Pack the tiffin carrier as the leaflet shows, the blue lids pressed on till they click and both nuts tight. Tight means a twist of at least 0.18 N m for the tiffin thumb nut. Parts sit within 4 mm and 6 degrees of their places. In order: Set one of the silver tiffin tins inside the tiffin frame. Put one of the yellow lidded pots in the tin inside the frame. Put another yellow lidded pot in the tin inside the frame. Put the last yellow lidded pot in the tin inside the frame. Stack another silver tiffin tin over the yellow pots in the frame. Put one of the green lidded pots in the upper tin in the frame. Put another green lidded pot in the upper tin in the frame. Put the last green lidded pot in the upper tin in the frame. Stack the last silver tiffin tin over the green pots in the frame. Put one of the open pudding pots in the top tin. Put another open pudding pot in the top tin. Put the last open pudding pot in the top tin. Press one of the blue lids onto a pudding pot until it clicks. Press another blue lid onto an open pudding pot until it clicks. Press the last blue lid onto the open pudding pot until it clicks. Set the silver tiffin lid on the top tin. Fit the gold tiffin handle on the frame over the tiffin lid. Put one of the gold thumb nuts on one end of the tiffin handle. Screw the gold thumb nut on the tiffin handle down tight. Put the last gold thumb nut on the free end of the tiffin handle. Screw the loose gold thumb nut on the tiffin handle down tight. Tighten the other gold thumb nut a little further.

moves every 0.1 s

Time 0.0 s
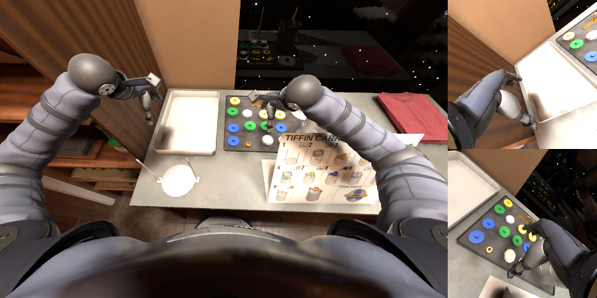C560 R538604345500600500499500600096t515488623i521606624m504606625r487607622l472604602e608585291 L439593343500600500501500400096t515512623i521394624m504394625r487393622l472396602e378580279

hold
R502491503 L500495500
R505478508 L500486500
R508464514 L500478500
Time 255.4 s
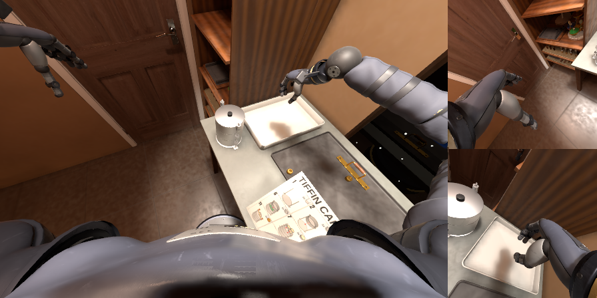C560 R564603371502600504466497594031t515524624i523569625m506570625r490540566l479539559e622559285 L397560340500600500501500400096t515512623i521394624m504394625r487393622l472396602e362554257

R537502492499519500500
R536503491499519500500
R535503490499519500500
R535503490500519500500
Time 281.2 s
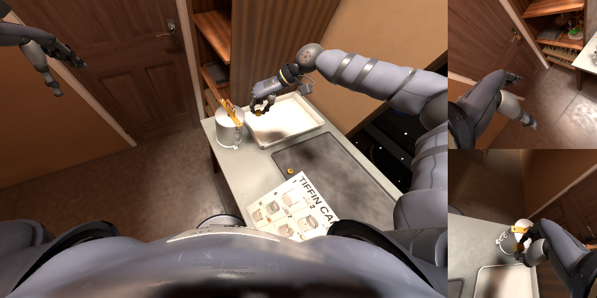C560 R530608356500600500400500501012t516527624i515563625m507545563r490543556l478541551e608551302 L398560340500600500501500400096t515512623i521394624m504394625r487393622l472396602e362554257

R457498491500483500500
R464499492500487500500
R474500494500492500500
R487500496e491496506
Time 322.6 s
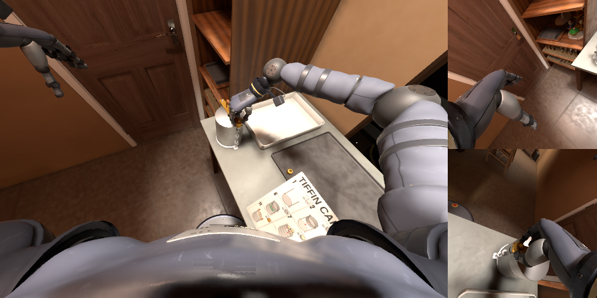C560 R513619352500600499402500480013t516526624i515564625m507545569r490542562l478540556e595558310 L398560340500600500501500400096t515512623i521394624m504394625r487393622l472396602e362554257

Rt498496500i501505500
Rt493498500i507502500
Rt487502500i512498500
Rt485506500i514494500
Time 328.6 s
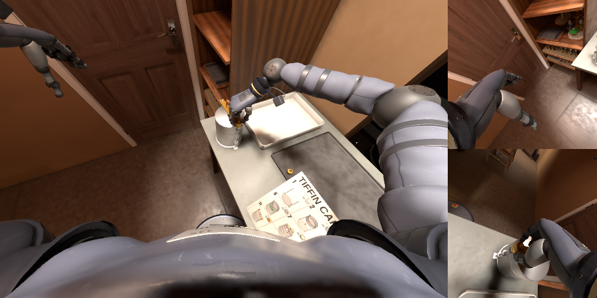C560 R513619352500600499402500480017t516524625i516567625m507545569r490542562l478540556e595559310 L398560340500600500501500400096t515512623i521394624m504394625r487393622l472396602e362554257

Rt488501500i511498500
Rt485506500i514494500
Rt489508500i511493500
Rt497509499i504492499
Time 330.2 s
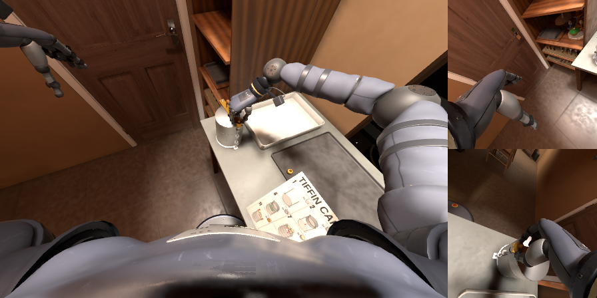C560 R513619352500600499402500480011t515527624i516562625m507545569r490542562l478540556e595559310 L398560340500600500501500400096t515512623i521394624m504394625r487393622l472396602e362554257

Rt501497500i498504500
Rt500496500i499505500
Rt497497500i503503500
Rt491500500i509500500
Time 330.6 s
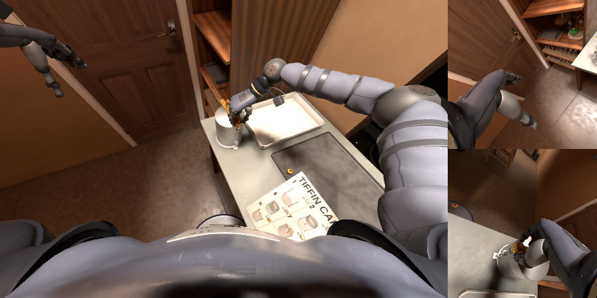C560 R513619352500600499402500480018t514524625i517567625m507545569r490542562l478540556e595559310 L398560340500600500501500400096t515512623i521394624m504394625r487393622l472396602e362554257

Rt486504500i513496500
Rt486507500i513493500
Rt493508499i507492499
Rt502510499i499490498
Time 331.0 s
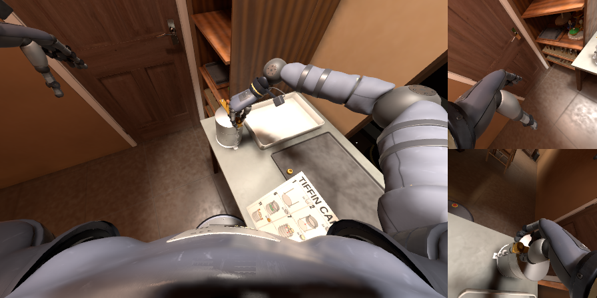C560 R513619352500600499402500480009t499529625i531561625m507545569r490542562l478540556e595559310 L398560340500600500501500400096t515512623i521394624m504394625r487393622l472396602e362554257

Rt509513499i494488497
Rt510512498i493488496
Rt511507499i494491497
Rt511507499
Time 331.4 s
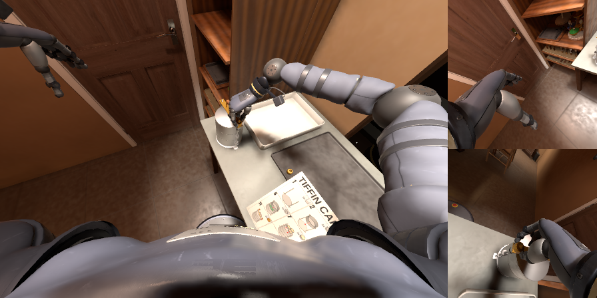C560 R513619352500600499402500480004t503533624i528558625m507545569r490542562l478540556e595558310 L398560340500600500501500400096t515512623i521394624m504394625r487393622l472396602e362554257

Rt512507499i494491496
Rt512508498i494491496
Rt512509497i493491495
Rt513510497i494490496
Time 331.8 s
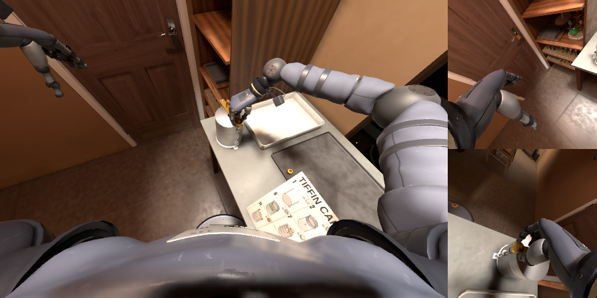C560 R513619352500600499402500480009t508529624i522561625m507545569r490542562l478540556e595559310 L398560340500600500501500400096t515512623i521394624m504394625r487393622l472396602e362554257

Ri495489496
Rt510513496i496488496
Rt508513496
Rt503498500i498502500
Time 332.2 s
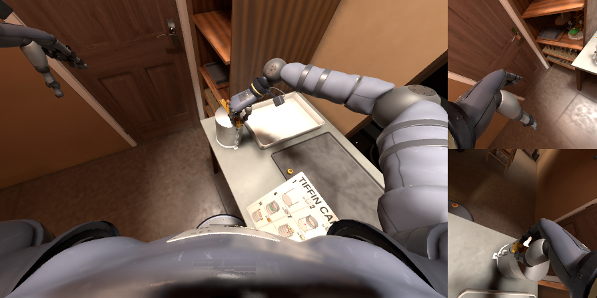C560 R513619352500600499402500480011t515527624i515562625m507545569r490542562l478540556e595559310 L398560340500600500501500400096t515512623i521394624m504394625r487393622l472396602e362554257

Rt502495500i500505500
Rt499496500i501505500
Rt494498500i507502500
Rt487502500i512498500
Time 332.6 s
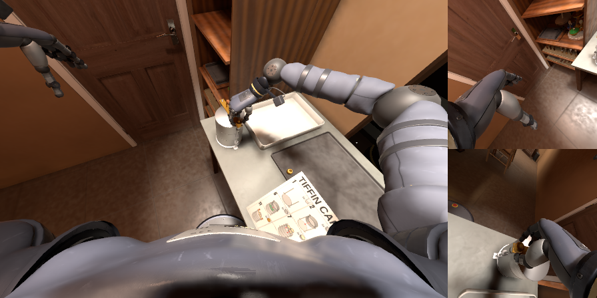C560 R513619352500600499402500480018t514523624i517567625m507545569r490542562l478540556e595559310 L397560340500600500501500400096t515512623i521394624m504394625r487393622l472396602e362554257

Rt485506500i514494500
Rt489508500i509492500
R500500500t498510499i502491499
Rt506512499i495488497
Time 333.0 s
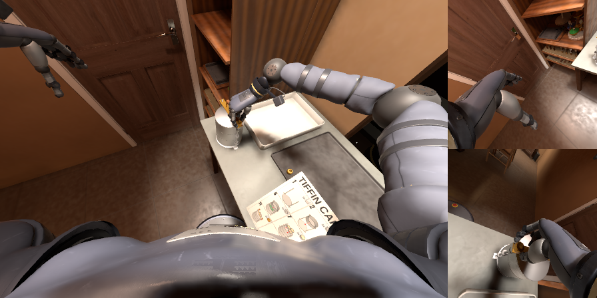C560 R513619352500600499402500480004t501532624i530558625m507545569r490542562l478540556e595559310 L398560340500600500501500400096t515512623i521394624m504394625r487393622l472396602e362554257

Rt510513498i493487496
Rt511507500i494490497
Rt511507499i494491497
Rt512507499i494491496
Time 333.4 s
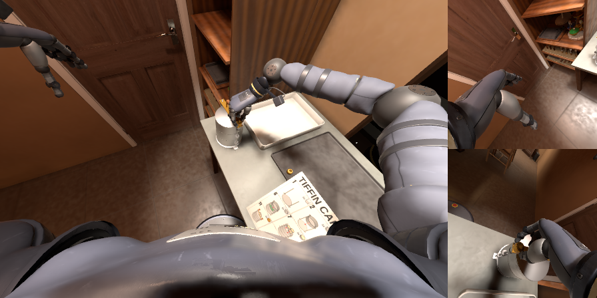C560 R513619352500600499402500480004t503532625i527558626m507545569r490542562l478540556e595559310 L398560340500600500501500400096t515512623i521394624m504394625r487393622l472396602e362554257

Rt512508498i494491496
Rt512509497i493491495
Rt513510497
Rt512511497i494489496
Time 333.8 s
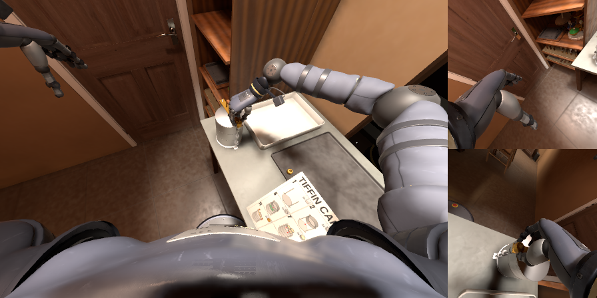C560 R513619352500600499402500480009t508529624i521562625m507545569r490542562l478540556e595559310 L398560340500600500501500400096t515512623i521394624m504394625r487393622l472396602e362554257

Rt512512497i496489496
Ri497488496
Rt505499500i497501500
Rt504496500i499504500
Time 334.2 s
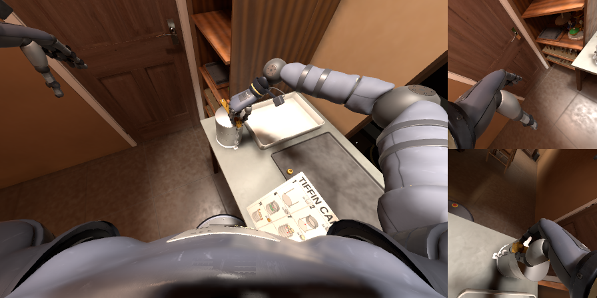C560 R513619352500600499402500480013t513527625i515563625m507545569r490542562l478540556e595559310 L398560340500600500501500400096t515512623i521394624m504394625r487393622l472396602e362554257

Rt503495500i500505500
Rt498497500i504503500
Rt490501500i510500500
Rt486505500i514495500
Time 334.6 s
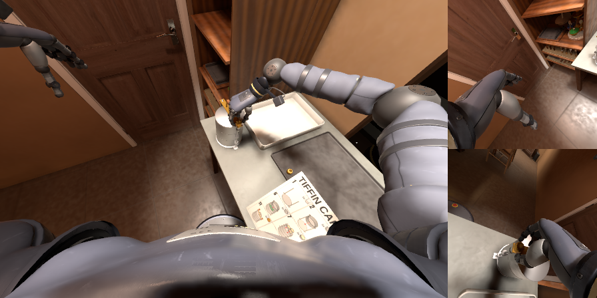C560 R513619352500600499402500480017t509524625i522566625m507545569r490542562l478540556e595559310 L398560340500600500501500400096t515512623i521394624m504394625r487393622l472396602e362554257

Rt487507499i513493499
Rt494509499i505492499
Rt503511499i497490498
Rt509513499i493487497
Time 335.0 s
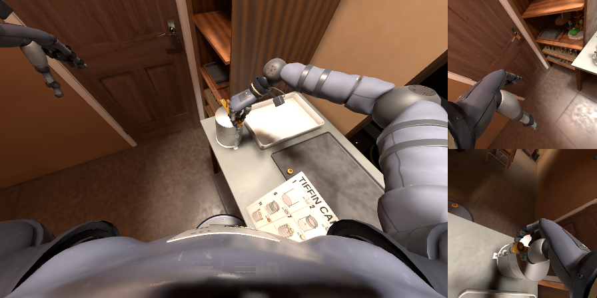C560 R513619352500600499402500480003t501534624i529557625m507545569r490542562l478540556e595559310 L398560340500600500501500400096t515512623i521394624m504394625r487393622l472396602e362554257

Rt511508500
Rt511507499i495491497
Rt511507499i494492497
Rt511507498i493492496
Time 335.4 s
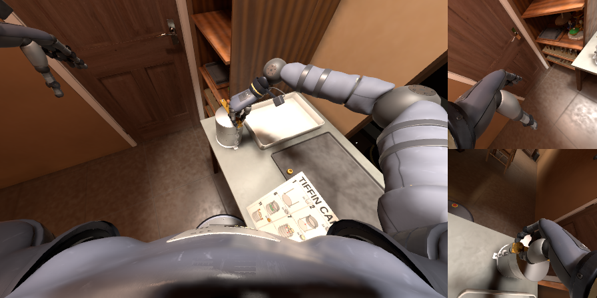C560 R513619352500600499402500480004t504532624i527558625m507545569r490542562l478540556e595559310 L398560340500600500501500400096t515512623i521394624m504394625r487393622l472396602e362554257

Rt512508498i493491496
Rt513509497i494491495
Rt513510497i494490496
Rt513511497i495490496
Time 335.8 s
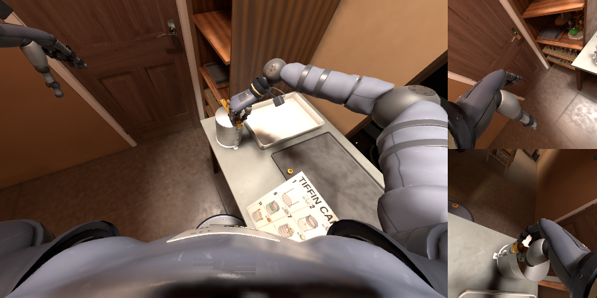C560 R513619352500600499402500480010t508528624i520561625m507545569r490542562l478540556e595559310 L398560340500600500501500400096t515512623i521394624m504394625r487393622l472396602e362554257

Ri496489496
R501500500t507513496
Rt504507498i499494498
Rt503499499i500502499
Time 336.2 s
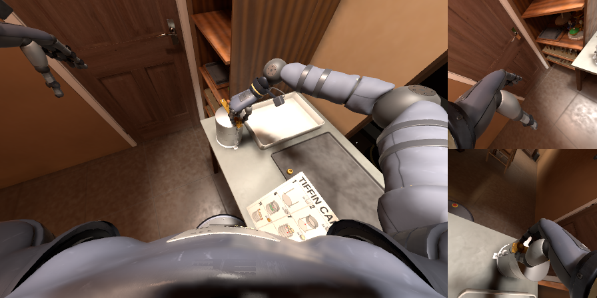C560 R514619352500600499402500480012t513527624i516563625m507545569r490542562l478540556e595559310 L398560340500600500501500400096t515512623i521394624m504394625r487393622l472396602e362554257

Rt503496500i500505500
hold
Rt501497500
hold
hold
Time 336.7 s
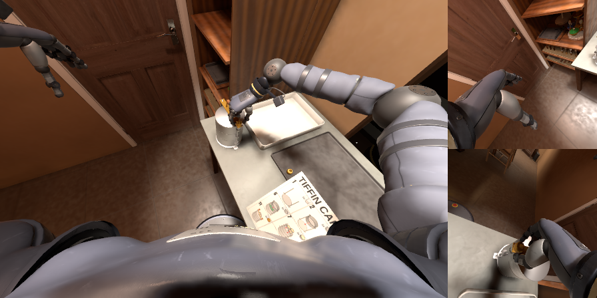C560 R514619352500600499402500480018t516523624i516567625m507545570r490542562l478540556e595559310 L398560340500600500501500400096t515512623i521394624m504394625r487393622l472396602e362554257

Rt500501500
R500500500t499501500i499502500m500500502r500500502l500500501
Rl501499503
Rt499498500i499504500
R500492500t500494500i500508500m499500502r500499502
R500480500e501487501
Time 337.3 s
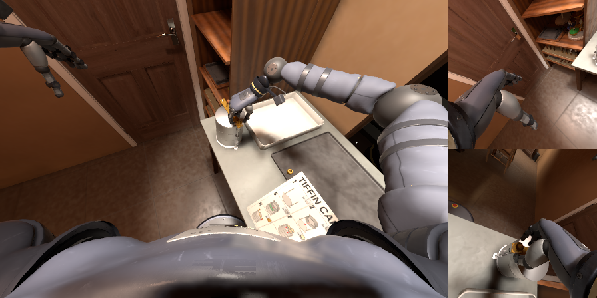C560 R514617352500600500402500480024t515520624i515574625m506545572r490542564l479539559e595558310 L398560340500600500501500400096t515512623i521394624m504394625r487393622l472396602e362554257

R502468499
R504461498500501500500t500498500m500499501r500499501
R515465494500505500500
R528474491500510500500m500499501
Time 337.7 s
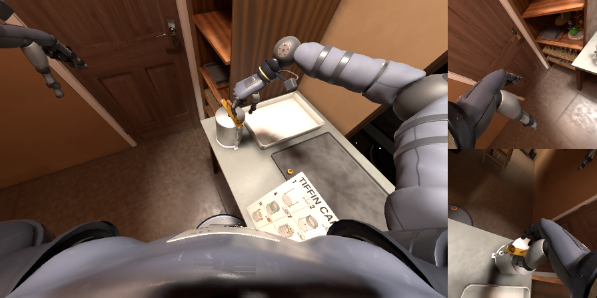C560 R518602351500600500401500485028t515518624i515577625m506544573r490540566l479539559e600551308 L398561340500600500501500400096t515512623i521394624m504394625r487393622l472396602e362554257

R537487487500514500500e537489472 Le500500501
R539497485500517500500e538493468
R537503484500519500500e535496466
R533506485500519500500e532497465
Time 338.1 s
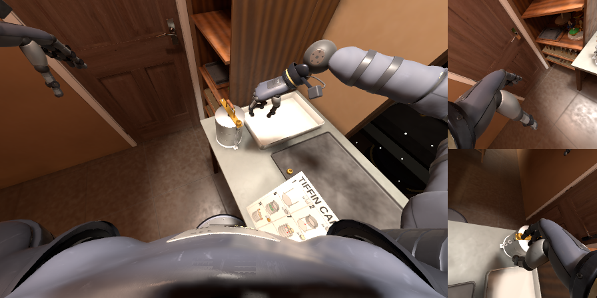C560 R532600346500600500400500507028t515518624i515577625m506543574r490540566l479539559e615547295 L397560340500600500501500400096t515512623i521394624m504394625r487393622l472396602e362553257

R531509485499518500500
R531511484499518500500
R532514483500519500500
R532516482500519500500
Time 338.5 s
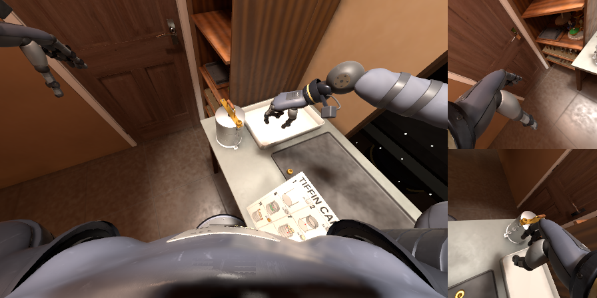C560 R547606338500600500407500538028t515518624i515577625m506543574r490540566l479539559e627548279 L398560340500600500501500400096t515512623i521394624m504394625r487393622l472396602e362553256

R532520480500518500500
R532524479500518500500
R532529478500518500500
R533533478500517499500
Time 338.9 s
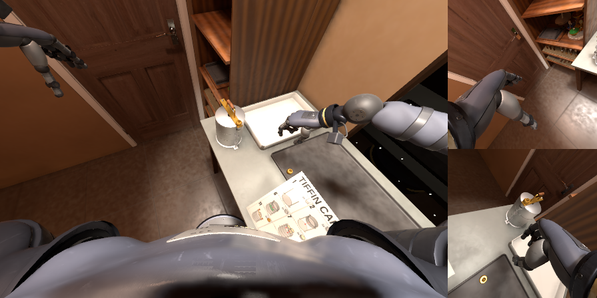C560 R561617329499600500421499561028t515518624i515577625m506543574r490540566l479539559e634550262 L397560340500600500501500400096t515512623i521394624m504394625r487393622l472396602e362553257

R531538478500514499500
R528541479500512500500
R524545482500509500500
R520548485500507500500
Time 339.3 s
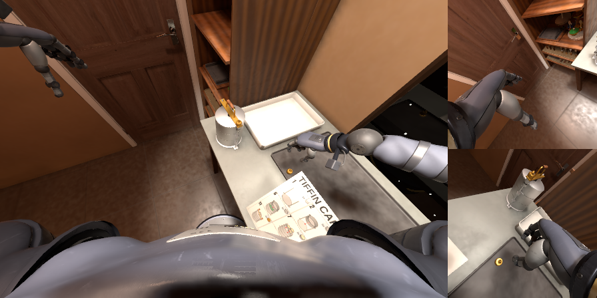C559 R571633321500600500431500572028t515518624i515577625m506543574r490540566l479539559e636552250 L397560340500600500501500400096t515512623i521394624m504394625r487393622l472396602e362553257

R515548488500505500500
R511547491
R506540495500501499500
R502529498e497508515
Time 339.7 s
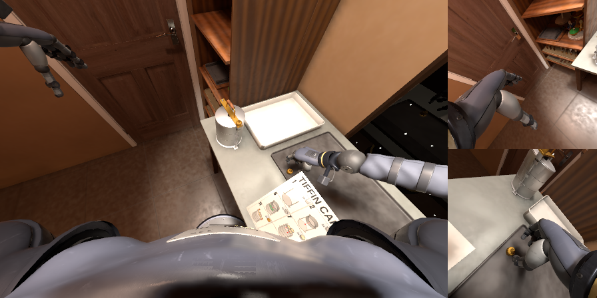C560 R576654317500600500434500576028t515517624i515577625m506543574r490540566l479539559e636556253 L397560340500600500501500400096t515512623i521394624m504394625r487393622l472396602e362553257

R500515500
R501505501
hold
hold
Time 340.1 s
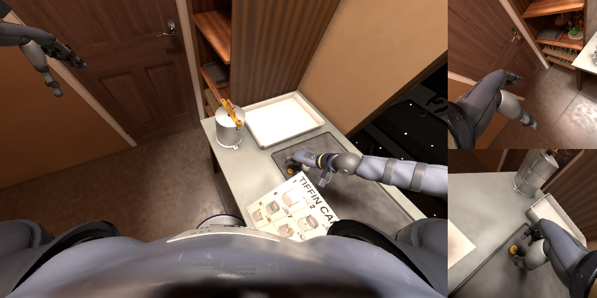C560 R576656317500600500435500576028t515517624i515577625m506543574r490540566l479539559e635557256 L397560340500600500501500400096t515512623i521394624m504394625r487393622l472396602e362553257

hold
hold
R501507500t500505500i500496500
R502513500500501501500
R502516500i500496500
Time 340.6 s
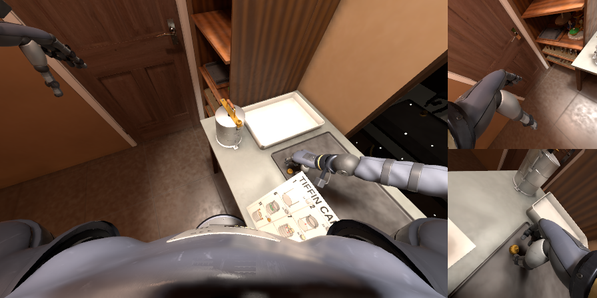C560 R577659317500600500435500576023t515521624i515574625m506543574r490540566l479539559e635558257 L398560340500600500501500400096t515512623i521394624m504394625r487393622l472396602e362553257

R501515501t500503500i500496500
R500513501t500503500i500496500
R500511500i500496500
Rt500503500i500496500
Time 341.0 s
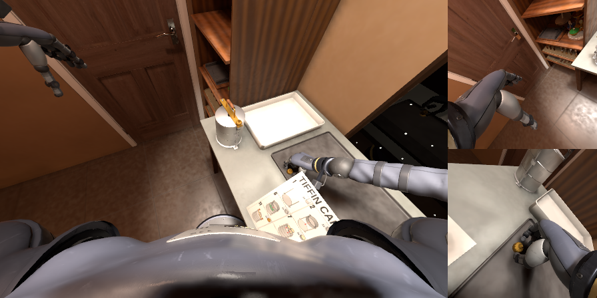C560 R577664317499600500435500576018t516524624i515570625m506543574r490540566l479539559e634561259 L397560340500600500501500400096t515512623i521394624m504394625r487393622l472396602e362553257

R500502499t500503500i500496500
Rt499503500i499496500
Rt499503500i499496500
Rt500504500i500496500
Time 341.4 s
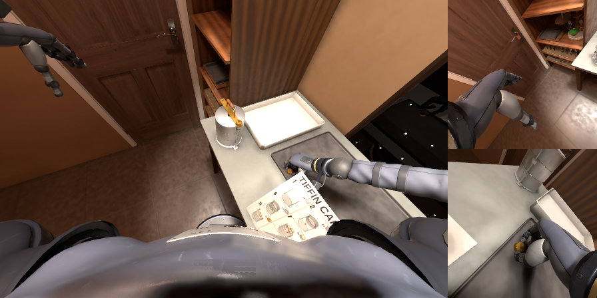C560 R577665317499600500435500576013t515527624i515566625m506543574r490540566l479539559e634562259 L398560340500600500501500400096t515512623i521394624m504394625r487393622l472396602e362553257

Rt500501500i500495500
Ri500498500
Rt501505498i501494498m500500499r500500499l500500499
Rt501510498i502491497m500500497r500500497l500500497
Rt501512497i502489497
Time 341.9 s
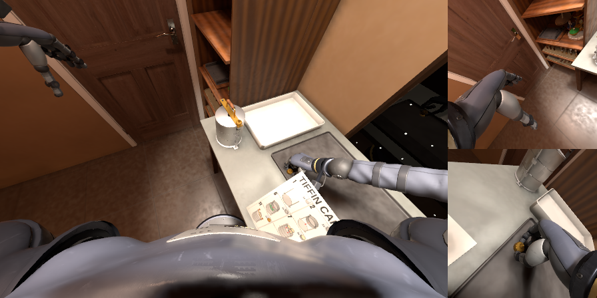C560 R577665317499600500435500576012t515527624i515564625m506543573r490540565l479539559e634562259 L398560340500600500501500400096t515512623i521394624m504394625r487393622l472396602e362553257

Rm500500497r500500497
Rm500500497r500500497l501501498
Rm500500497l501501498
Rm500500497r500500497l501501498
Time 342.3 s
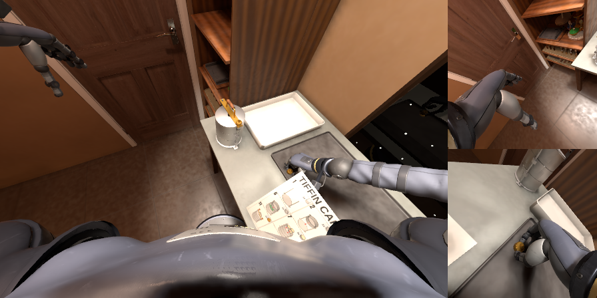C560 R577665317499600500435500576011t515528624i516564625m506544569r490540561l479540555e634562259 L397560340500600500501500400096t515512623i521394624m504394625r487393622l472396602e362553257

Rm500500497r500500497l500500498
hold
Rm500500497r500501497l500500498
R500498500
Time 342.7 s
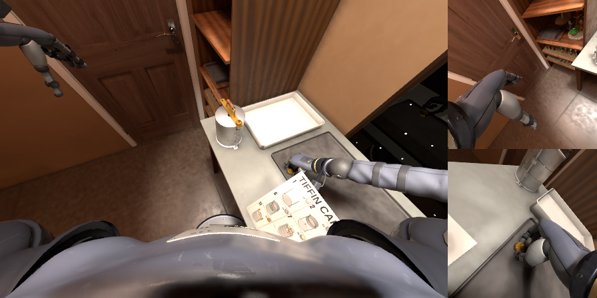C560 R577665317499600500435500576011t515528624i516564625m506544566r491540558l479540553e634562259 L397560340500600500501500400096t515512623i521394624m504394625r487393622l472396602e362553257

R500488500
R500474501m500501498r499501499l500501499
R500459501
R499449500
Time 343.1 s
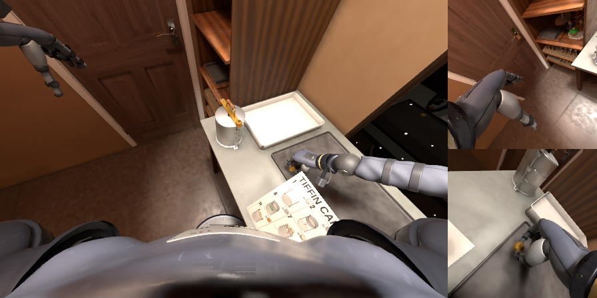C560 R577655318500600500435499576011t515528624i516564625m506544563r490542556l479541552e635556255 L397560340500600500501500400096t515512623i521394624m504394625r487393622l472396602e362553257

R496445501r500502499l500501499
R493445506500501500500
R488447513500504500500
R483450519499506500500
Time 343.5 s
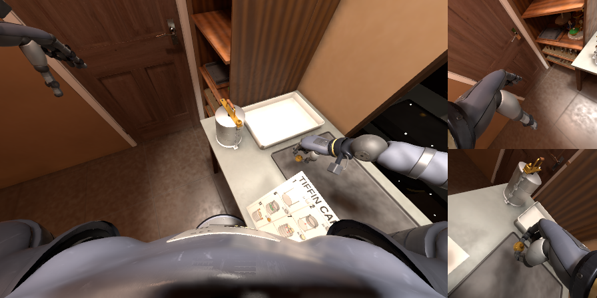C559 R575634320500600501436499577011t515528624i516564625m506545563r490543556l478542551e637551246 L397560340500600500501500400096t515512623i521394624m504394625r487393622l472396602e362553257

R477454524499508500500
R473458528500510500500
R470462531500513500500e492493542
R469466532500516500500e487490549 Le500502500
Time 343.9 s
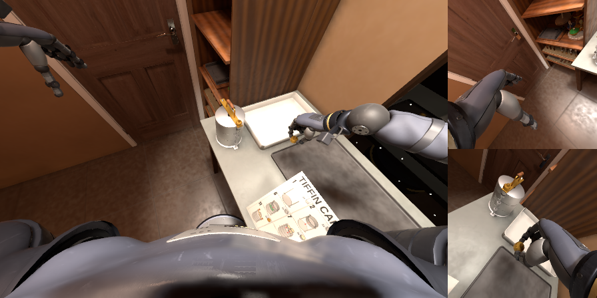C560 R563614332500600500449500586011t515528624i516564625m506545563r490543556l478542551e635550258 L398560340500600500501500400096t515512623i521394624m504394625r487393622l472396602e362553256

R468470533500518500500
R467475533500519500500
R467478532500520500500
R468482529500520500500
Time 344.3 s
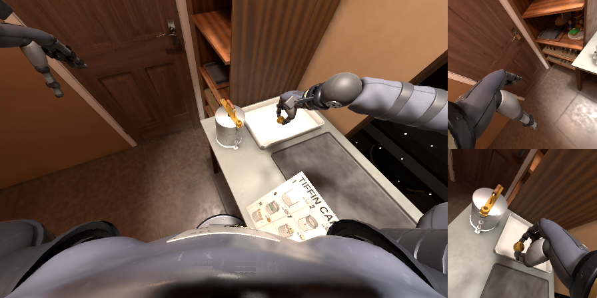C560 R551604344500600500471500596011t515528624i516564625m506545563r490543556l478542551e626546281 L397560340500600500501500400096t515512623i521394624m504394625r487393622l472396602e362554257

R470485527501520500500e468490545
R471487526501520500500e463489543
R472489525500519500500
R471491524500519500500
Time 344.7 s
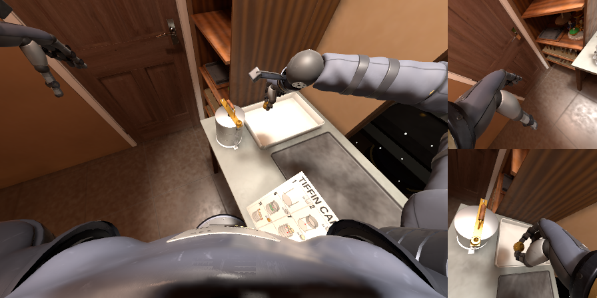C560 R537597357500600500504500600011t515528624i516564625m506545563r490543556l478542551e611542299 L398560340500600500501500400096t515512623i521394624m504394625r487393622l472396602e362554257

R472494523500520500500t502511498
R471495524500520500500
R471496524500519500500
R471498523500519499500
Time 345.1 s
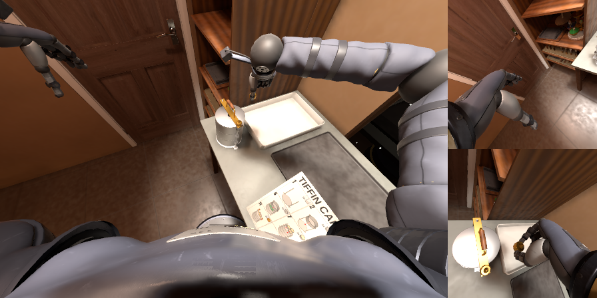C560 R525595367499600500533500595011t516529624i516564625m506545563r490543556l478542551e592541312 L397560340500600500501500400096t515512623i521394624m504394625r487393622l472396602e362554257

R470500523500519499500e448499521
R468502524501520500500e444499518
R466505524501520500500
R464510525500519500500
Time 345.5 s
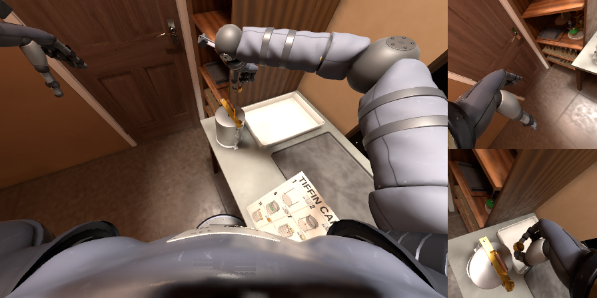C560 R511595378500600500559500581011t516529624i516564625m506545563r490543556l478542551e568542320 L398560340500600500501500400096t515512623i521394624m504394625r487393622l472396602e362554257

R463517525500517500500
R466523523501514500500
R477525515501509500500
R489522508501504500500e475520497
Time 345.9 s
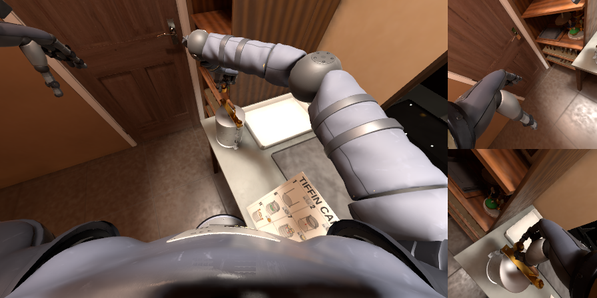C560 R498603386500600499574501568011t516529624i516564625m506545563r490543556l478542551e543549320 L398560340500600500501500400096t515512623i521394624m504394625r487393622l472396602e362554257

R498513503
hold
R501500500501500500500
R500499500
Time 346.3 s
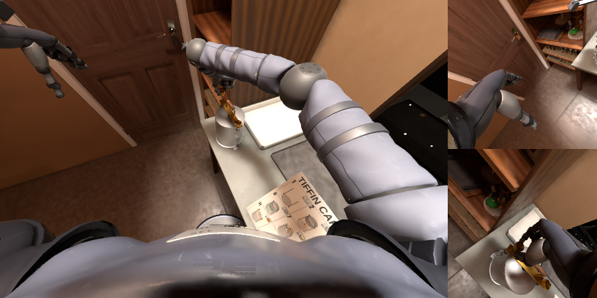C560 R496608387500600500575500566011t516529624i516564625m506545563r490543556l478542551e540553320 L397561340500600500501500400096t515512623i521394624m504394625r487393622l472396602e362554257

hold
hold
hold
hold
